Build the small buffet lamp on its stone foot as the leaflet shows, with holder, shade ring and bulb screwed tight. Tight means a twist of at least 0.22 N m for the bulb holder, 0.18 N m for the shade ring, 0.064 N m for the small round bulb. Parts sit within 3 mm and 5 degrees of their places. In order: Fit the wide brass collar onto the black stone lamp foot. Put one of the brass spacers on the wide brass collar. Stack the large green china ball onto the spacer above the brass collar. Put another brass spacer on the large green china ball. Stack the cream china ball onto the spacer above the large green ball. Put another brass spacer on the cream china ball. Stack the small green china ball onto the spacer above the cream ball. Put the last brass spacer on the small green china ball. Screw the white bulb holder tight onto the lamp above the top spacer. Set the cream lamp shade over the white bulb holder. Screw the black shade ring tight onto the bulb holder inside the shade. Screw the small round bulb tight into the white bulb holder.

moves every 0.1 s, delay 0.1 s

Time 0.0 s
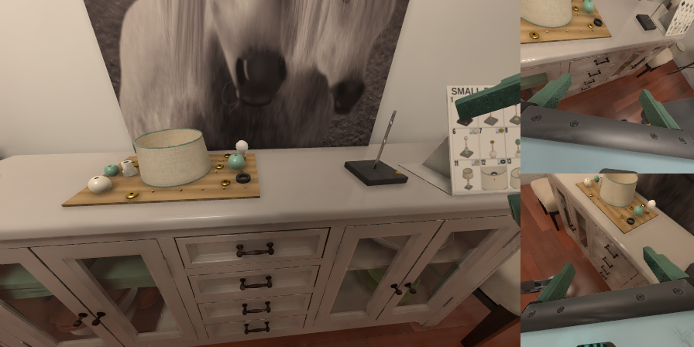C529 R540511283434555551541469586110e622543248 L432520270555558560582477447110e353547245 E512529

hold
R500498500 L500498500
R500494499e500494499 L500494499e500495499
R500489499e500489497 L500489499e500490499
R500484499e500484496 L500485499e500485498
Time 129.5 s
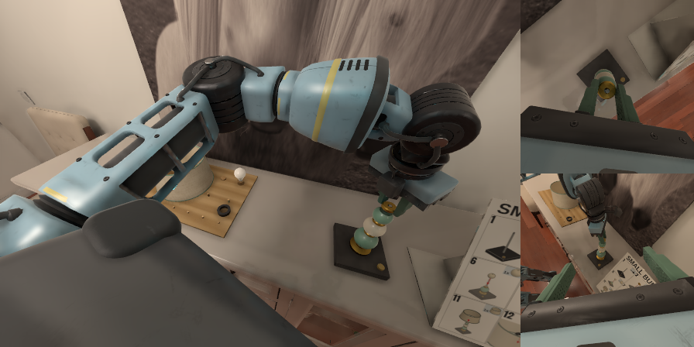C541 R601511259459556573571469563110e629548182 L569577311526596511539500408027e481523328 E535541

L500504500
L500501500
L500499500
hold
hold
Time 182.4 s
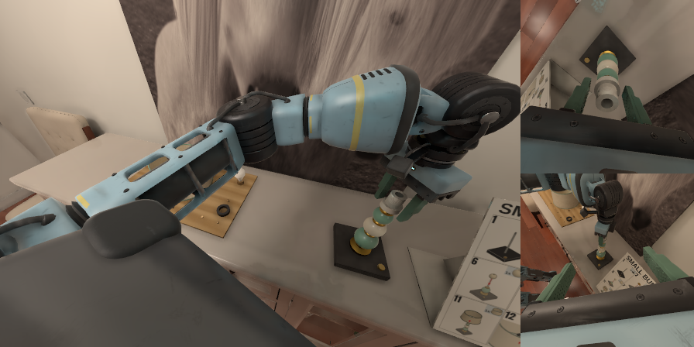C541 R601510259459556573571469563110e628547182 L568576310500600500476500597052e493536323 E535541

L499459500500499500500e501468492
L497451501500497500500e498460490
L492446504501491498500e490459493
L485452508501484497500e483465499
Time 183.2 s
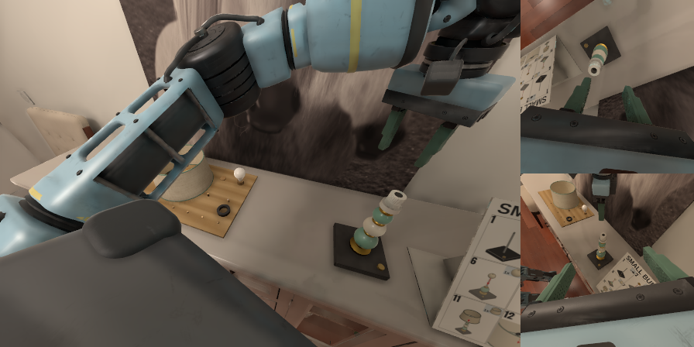C541 R601511259459556573571469563110e628547182 L559545316507600503442502582052e482513323 E535541

L470499520501465492500
L469500520501465492500
L469500520501465493500
L470499520501465493500
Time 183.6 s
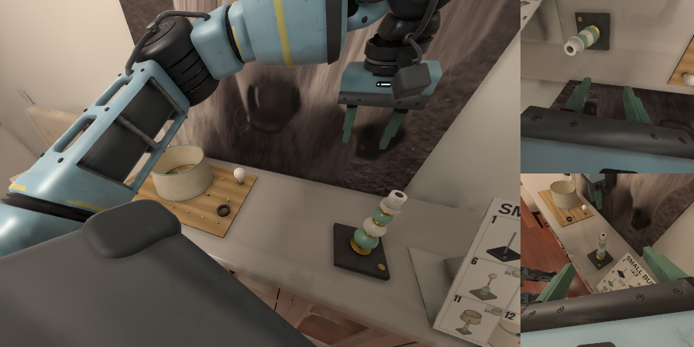C541 R601510259459556573571469563110e628547182 L546544325516598512410509542052e464512331 E535541

L470499520501465493500e464494504
L469500521501465493500e466496503
L468499520502465492500e469500503
L468500520502465492500e471499501
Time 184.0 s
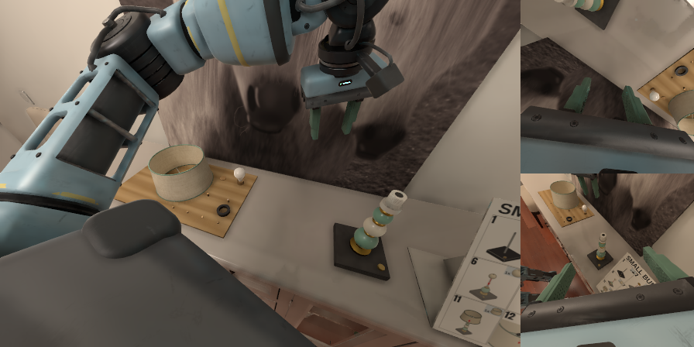C541 R601510259459556573571469563110e628547182 L532544334517596523402520491052e449511333 E535541

L469499520501466492500
L468500521501465493500
L468500520501465492500
L467500520501466491500
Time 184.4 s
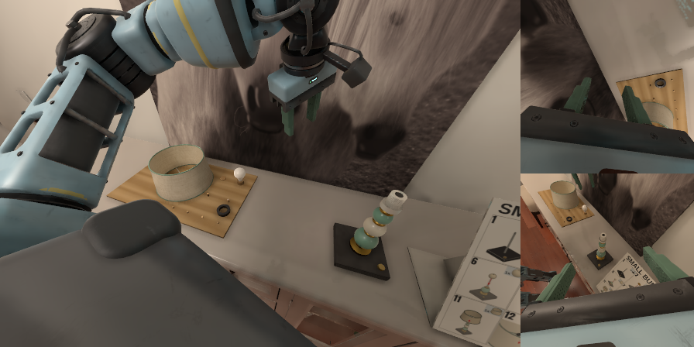C541 R601510259459556573571469563110e628547182 L518544342513593534422531445052e437511333 E535541

L467499520501466490500
L467499520501466489500
L467500521501467487500e469507496
L466500521502468485500e468507494
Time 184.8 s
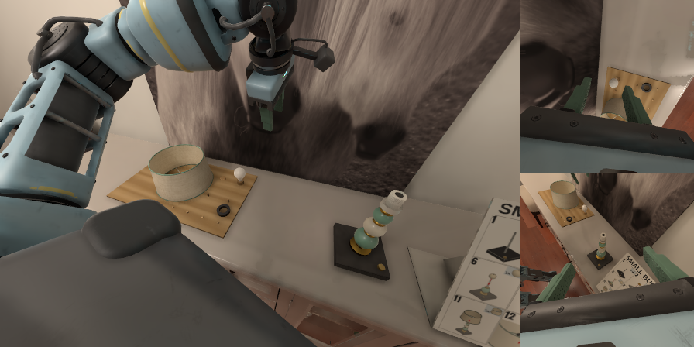C541 R601510259459556573571469563110e628547182 L504544351508591541465541416052e425514333 E535541

L466499521503469484500
L467499521503469483500
L467499521502468483500
L467499521502469483500
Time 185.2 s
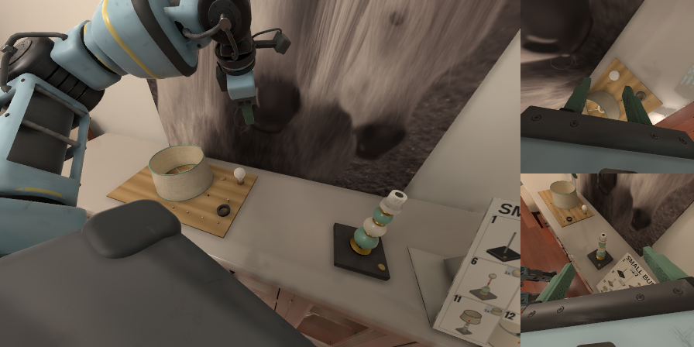C541 R601510259459556573571469563110e628547182 L489544360508587548518546413052e411518330 E535541

L466500521503469483500
L466500521503469483500
L466499521503469483500
L466499521503469483500
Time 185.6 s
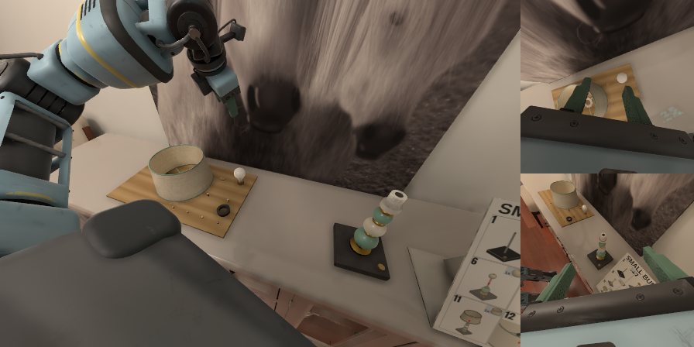C541 R601510259459556573571469563110e628547182 L474543369506583555566538435052e400525327 E535541

L465499521503469483500e482509490
L465500521503469483500
L466502520503470483500
L466508519503470483497
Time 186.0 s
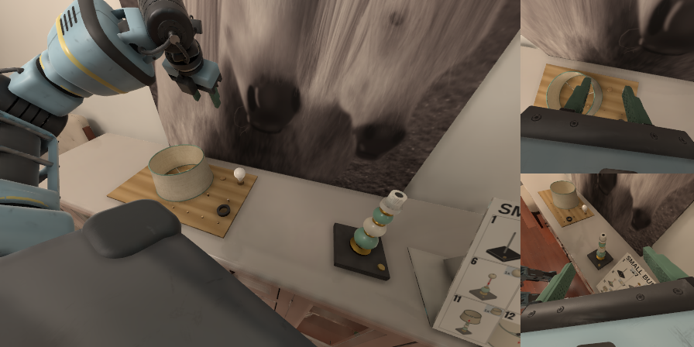C541 R601510259459556573571469563110e628547182 L459543378499580560595519476052e392530323 E535541

L468520519503471484500
L471534517502474486494
L479546512501481490500
L487552508501489493495
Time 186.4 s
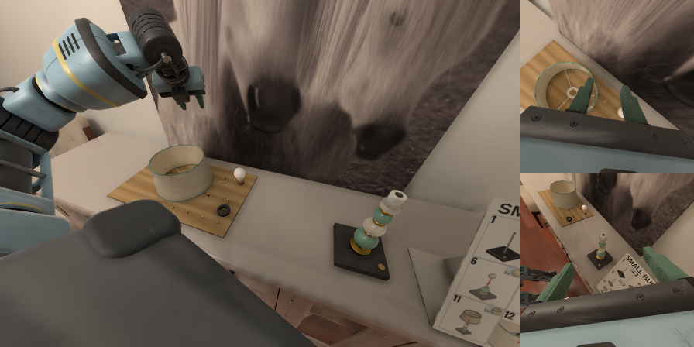C541 R601511259459556573571469563110e628548182 L445552387492578562598496519043e386537319 E535541

L492554505501493496500
L495553504501495497500
L497549505501496498500
L499540506
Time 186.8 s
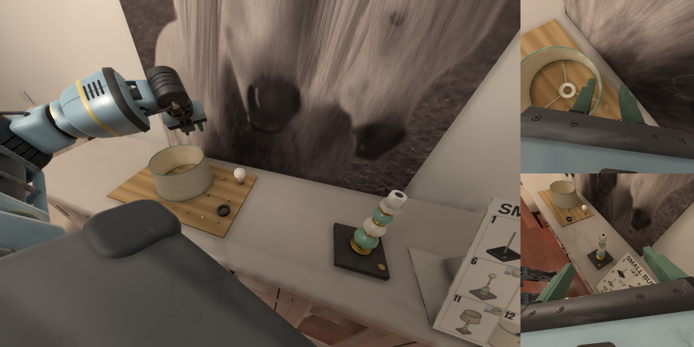C541 R601510259459556573571469563110e628547182 L441575389489578562594488532038e381543315 E535541

L500529506
L501519505500500500497
L501510502
hold
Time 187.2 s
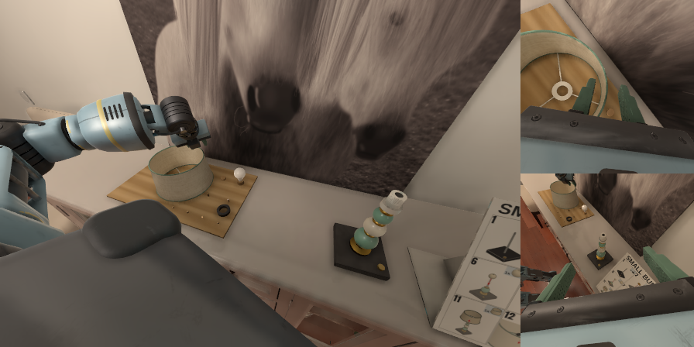C541 R601510259459556573571469563110e628547182 L440589391489578562593487533036e382545315 E535541

hold
hold
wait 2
L502508501
L503517501
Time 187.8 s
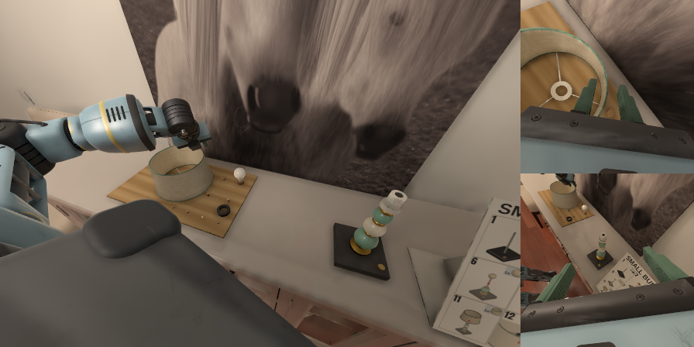C541 R601511259459556573571469563110e628547182 L440589391489578562593487533035e382545315 E535541

L503523501
L503522502
L502519501
L502514501
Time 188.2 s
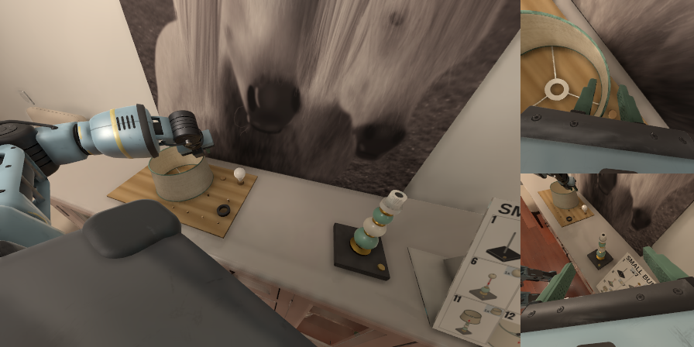C541 R601511259459556573571469563110e628547182 L442598392489578562593487533035e383546317 E535541

L501507500
hold
hold
L500500500500500499465
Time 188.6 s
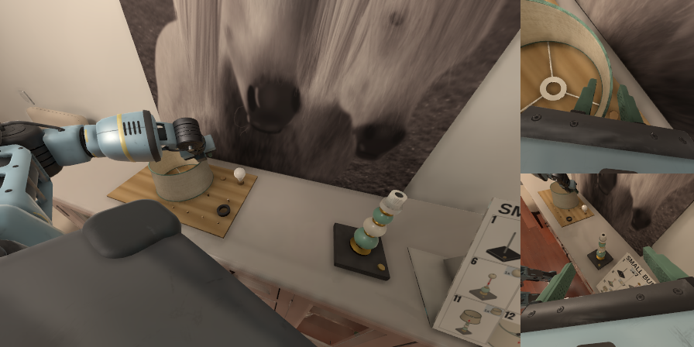C541 R601511259459556573571469563110e628547182 L442601392489578562593487533035e384546318 E535541

hold
hold
hold
hold
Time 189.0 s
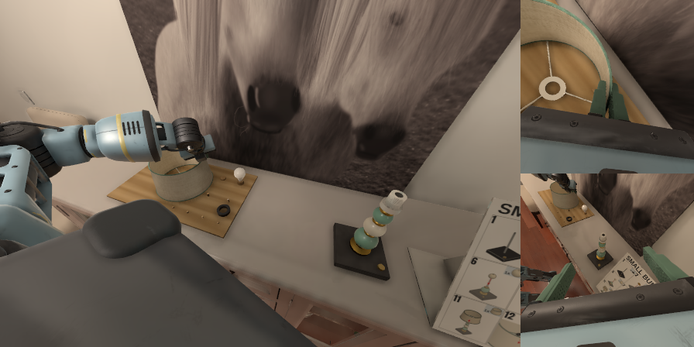C541 R601510259459556573571469563110e628547182 L442601392489578562593486533006e383546317 E535541

L500500500500500500500
hold
hold
L500489500
L501476499
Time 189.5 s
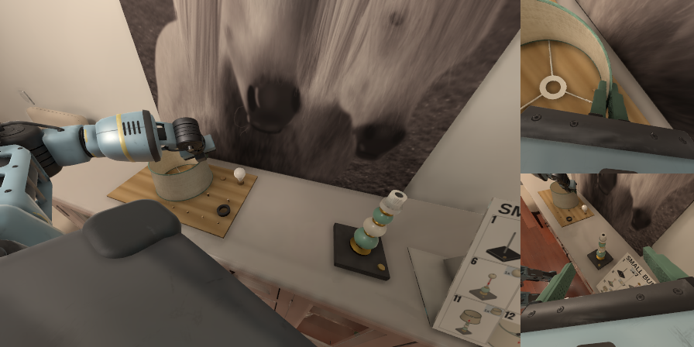C541 R601511259459556573571469563110e628547182 L442601392489578562593487533005e384546317 E535541

L506463495500503500500
L513456490500506500500
L523458482500510501500
L531465476500514501500
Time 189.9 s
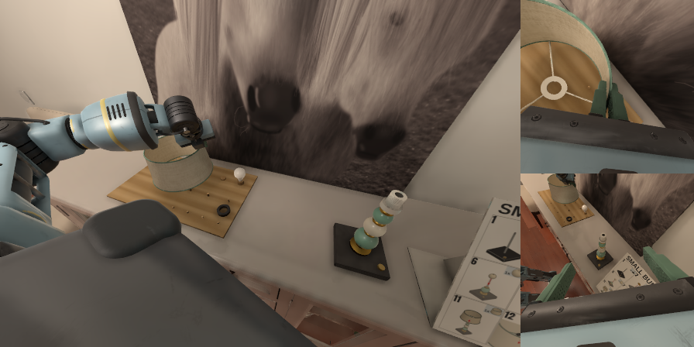C541 R601510259459556573571469563110e628547182 L446585389493578562595486528005e383545317 E535541

L535469472500516500500
L536470471500517500500
L537470471500517500500
L537471471500516500500
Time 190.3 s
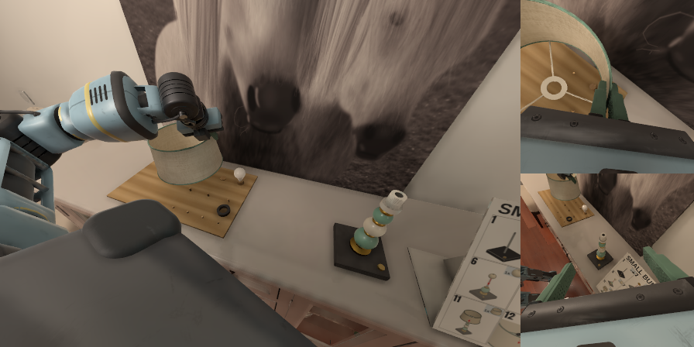C541 R601511259459556573571469563110e628547182 L462571377508578562599486504005e384542318 E535541

L537471470500517501500e512486510
L536472470500517501500e514484511
L537471470500517500500e517484512
L537473470500517500500e520485512
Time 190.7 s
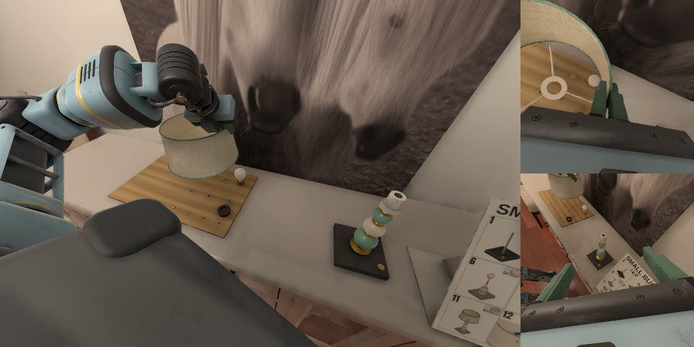C541 R601511259459556573571469563110e628548182 L478559365523578558597487479005e390537323 E535541

L536469470500517500500e521481510
L536471469500517500500e522479509
L537472469500517500500
L537475468500517500500
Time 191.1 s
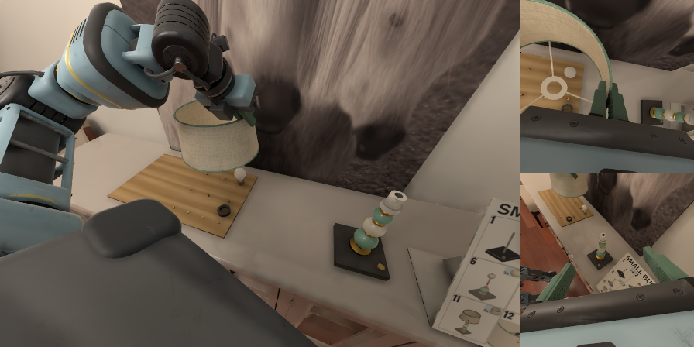C541 R601511259459556572571470563110e628547181 L494546351537578550588487455005e399529327 E535541

L539478467500518500500
L539484466500518500500
L539489467500518500500
L539494466500519500500e529488506
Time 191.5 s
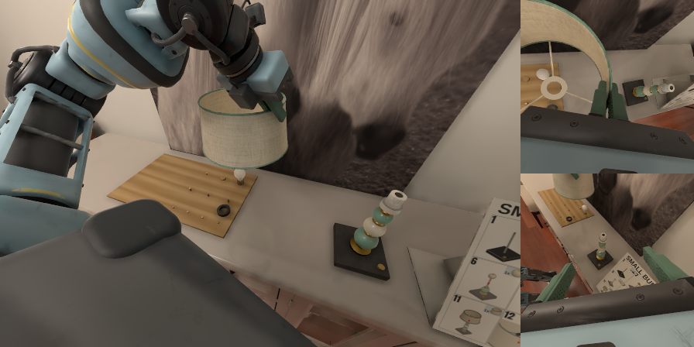C541 R601511259459556573571469563110e628547182 L511537337549578538573486434005e411522332 E535541

L539499466501519500500e530489505
L539501466501518500500e533491505
L538502466500518500500e533494505
L538504465500518500500
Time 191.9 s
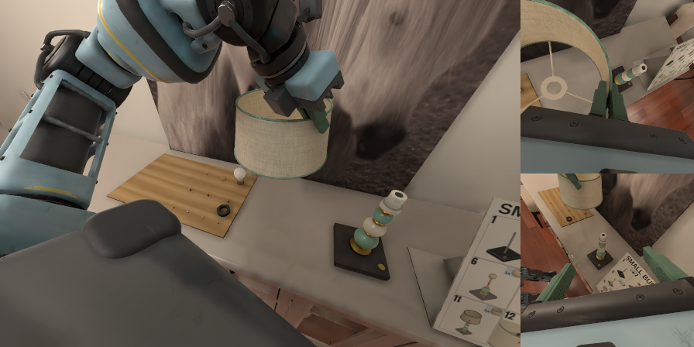C541 R601510259459556573571469563110e628547182 L528537322558578524552487416005e425517334 E535541

L538503466500518500500
L537504466500518500500
L537503466500518500500
L537503466500518500500e540500497
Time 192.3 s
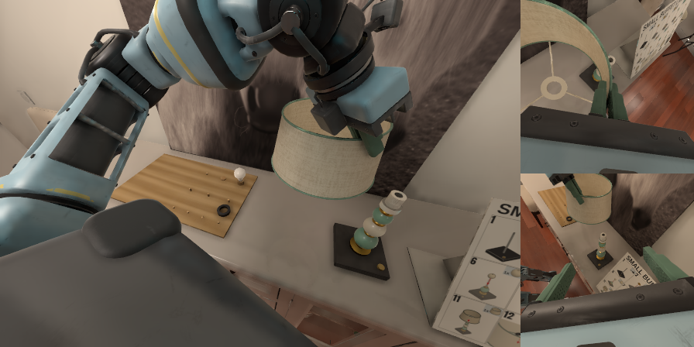C541 R601511259459556573571470563110e628548182 L545539307562578506527487405005e442516336 E535541

L537503466500518499500e539500495
L535503468500517499500e538502494
L531503471500515500500
L526502476501513500500
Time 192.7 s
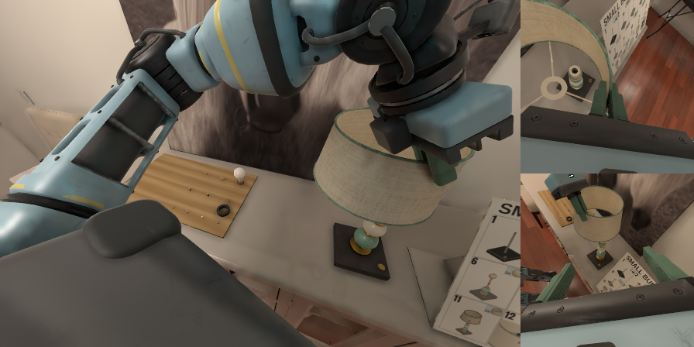C541 R601510259459556573571469563110e628547182 L560540292561578489501486401005e459516334 E535541

L519501482501510500500
L512501488500506499500
L506500494500503499500
hold
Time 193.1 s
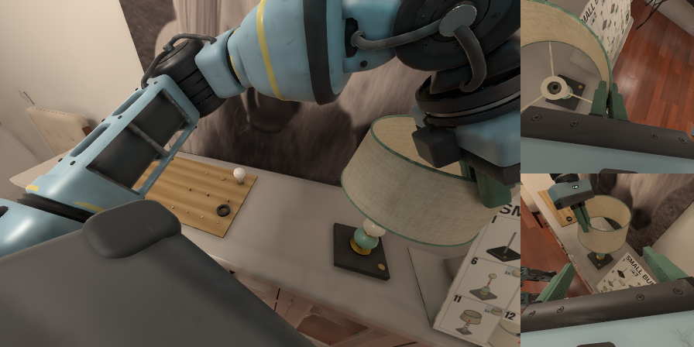C541 R601510259459556573571469563110e628547182 L568541285560578482488486402005e469518331 E535541

hold
hold
L500503502
L500506504
L500505504
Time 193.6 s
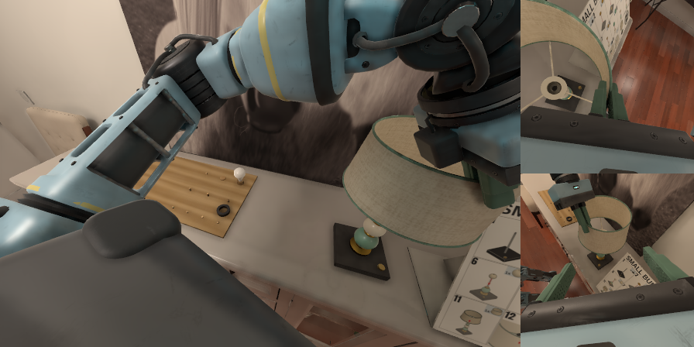C541 R601510259459556573571469563110e628547182 L568541285560578482488486402005e470518331 E535541

hold
hold
hold
L500501500
L500503500
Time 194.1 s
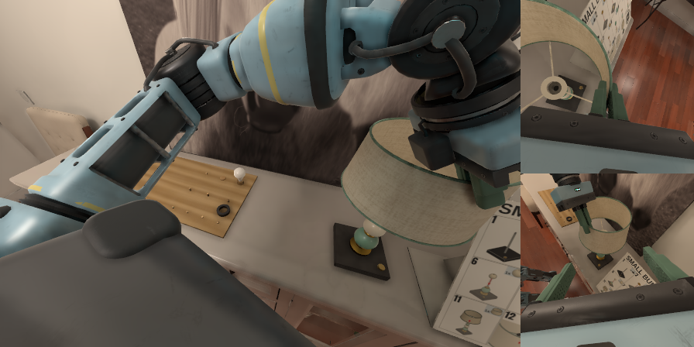C541 R601510259459556573571469563110e628547182 L568542286560578482488486402005e470519332 E535541

L501505501
L501504501
L500503501
L500503500
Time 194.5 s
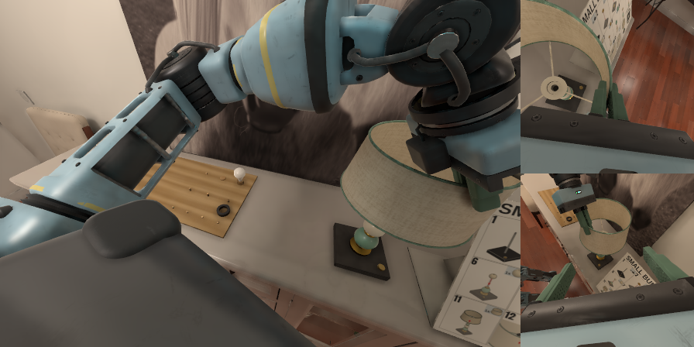C541 R601510259459556573571469563110e628547182 L568544286560578482488486402005e470520332 E535541

L500504500
L500505500
hold
L500501500
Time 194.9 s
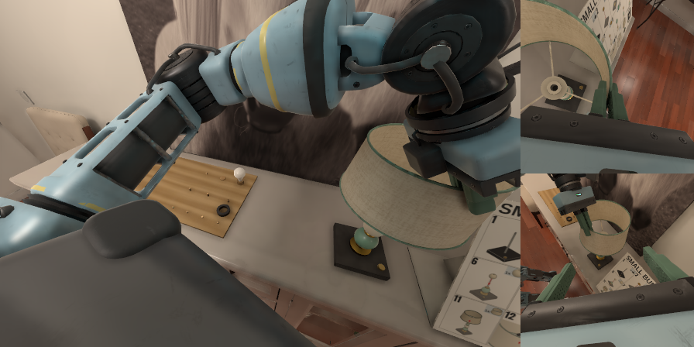C541 R601510259459556573571469563110e628547182 L568546286560578482488486402005e469521332 E535541

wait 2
L500501499
L500504499
L500505500
L500505501
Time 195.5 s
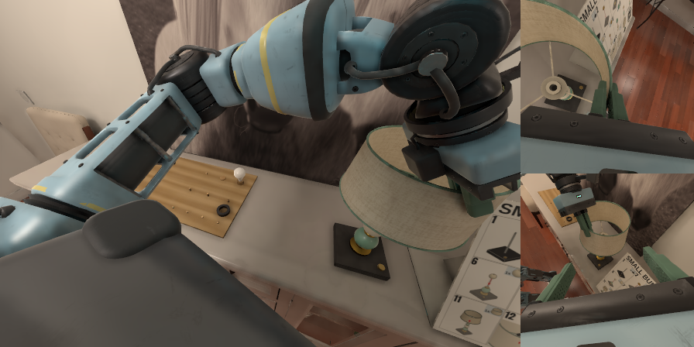C541 R601510259459556573571469563110e628547182 L568547286560578482488486402005e470521333 E535541

L500505501
L500505500
L500505500
L500504500
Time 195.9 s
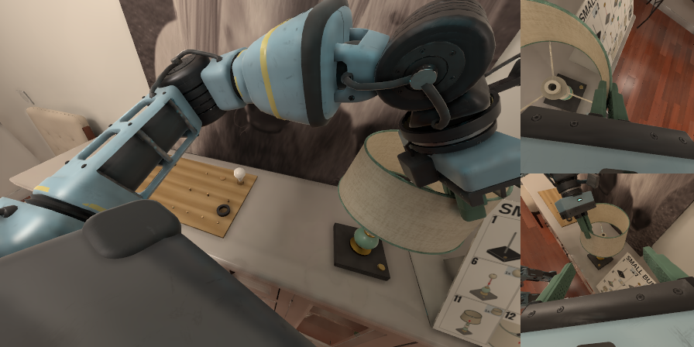C541 R601510259459556573571469563110e628547182 L568549286560578482488486402005e469523333 E535541

L500504500
L500504500
L500506501
L500500501
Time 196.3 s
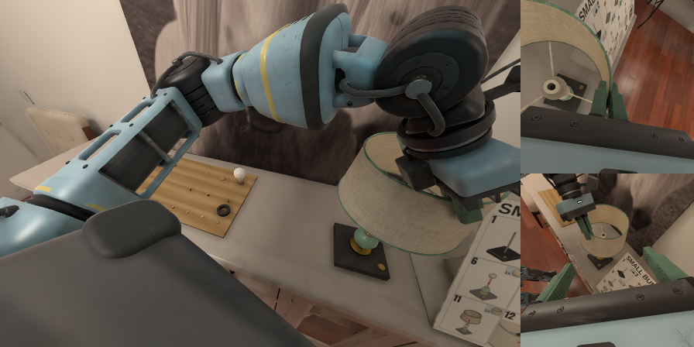C541 R601510259459556573571469563110e628547182 L568550286560578482488487402005e470523333 E535541

hold
hold
hold
hold
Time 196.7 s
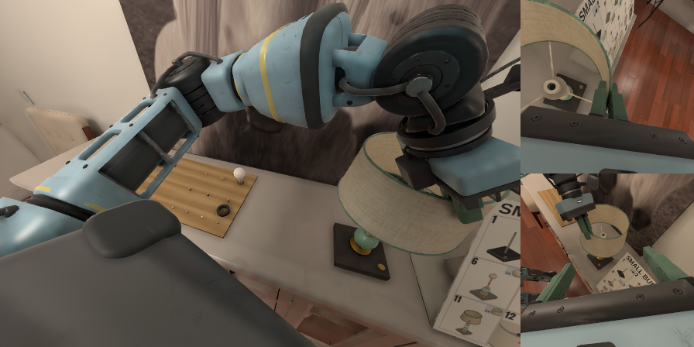C541 R601510259459556573571469563110e628547182 L568550286560578482488487402005e469523333 E535541

hold
L500500500500500500531
hold
hold
L500500500
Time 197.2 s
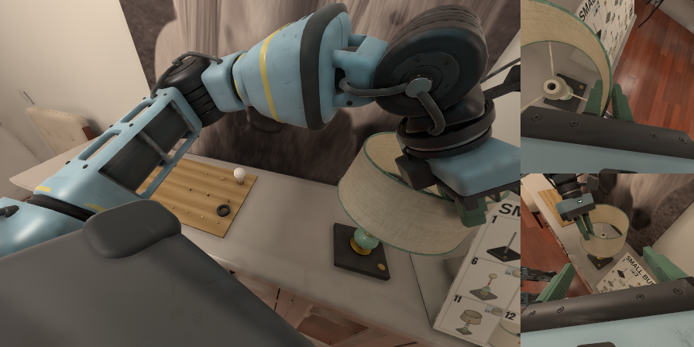C541 R601510259459556573571469563110e628547182 L568550286560578482488487402024e469523333 E535541

hold
hold
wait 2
L500488501
L499476503
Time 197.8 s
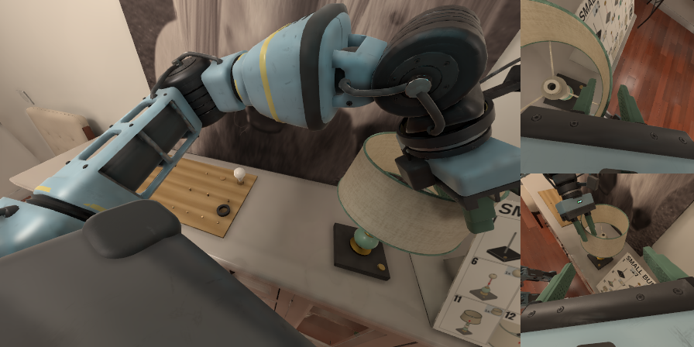C541 R601510259459556573571469563110e628547182 L568550286560578482488487402036e469523333 E535541

L494465507500498502500
L486462512499494503500
L473472518498490505500
L463488523497486507500
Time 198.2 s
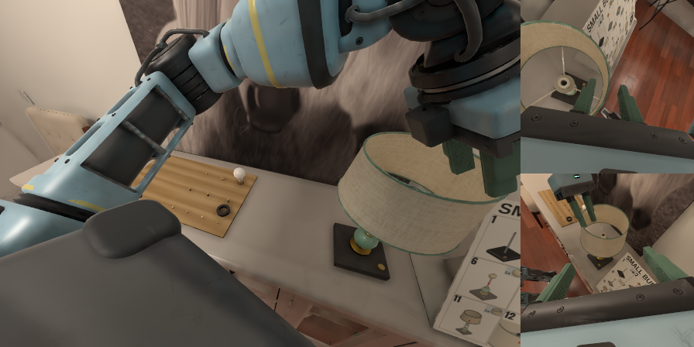C541 R601510259459556573571469563110e628547182 L564535290559580485494485401036e467517332 E535541

L458497525496484508500
L457500524496484508500
L458501524497484509500e464494503
L458501524497484509500e465494501
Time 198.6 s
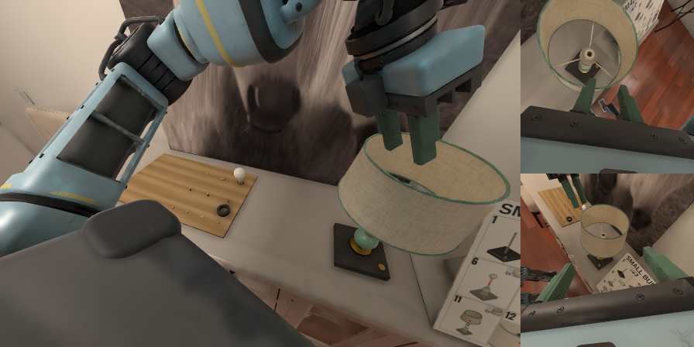C541 R601510259459556573571469563110e628547182 L546534301552585493519481404036e453514334 E535541

L458501523497485508500e468499501
L457502524496484509500e468500500
L457501524496484509500
L457501524497484508500
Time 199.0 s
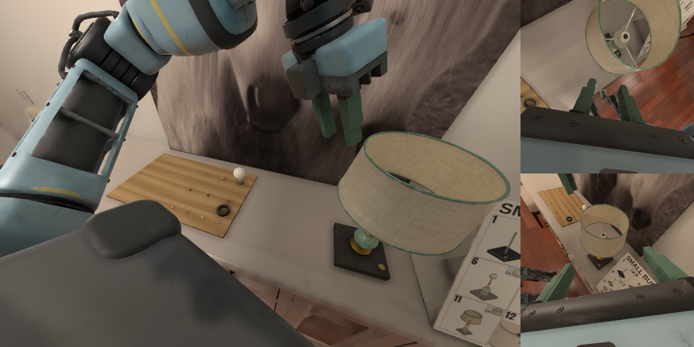C541 R601510259459556573571469563110e628547182 L527534311541591500544480413036e438513334 E535541

L457501524497484508500
L457501523497484509500
L458504523497484509500
L458509523496484509503e472506495
